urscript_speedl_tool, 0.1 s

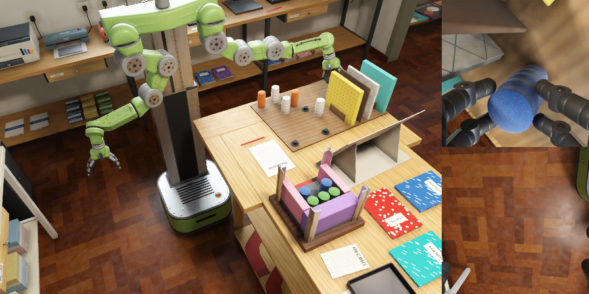R -675 1263 1153, -11 99 -8, 91 14 40, 126, tips 18 -74 147, 18 74 147, -18 74 147, -18 -74 147. L 587 1111 1620, 32 94 -12, -88 34 34, 35, tips 18 25 147, 18 -26 147, -18 -24 147, -18 25 147. Base. Camera 2070, -4 70 71, 100 6 0

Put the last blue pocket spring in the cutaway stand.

speedl(in_tool([0.000, 0.000, 0.000, 0.00, 0.00, 0.00]), a=5) # right
rq_move(0) # right
set_thumb([0.000, 0.000, 0.000]) # right
set_index([0.000, 0.000, 0.000]) # right
set_middle([0.000, 0.000, 0.000]) # right
set_ring([0.000, 0.000, 0.000]) # right
speedl(in_tool([0.000, 0.000, 0.000, 0.00, 0.00, 0.00]), a=5) # left
rq_move(222) # left
set_thumb([0.000, -0.016, 0.000]) # left
set_index([0.000, 0.015, 0.000]) # left
set_middle([0.000, 0.017, 0.000]) # left
set_ring([0.000, -0.015, 0.000]) # left
set_base([0.000, 0.000, 0.00])
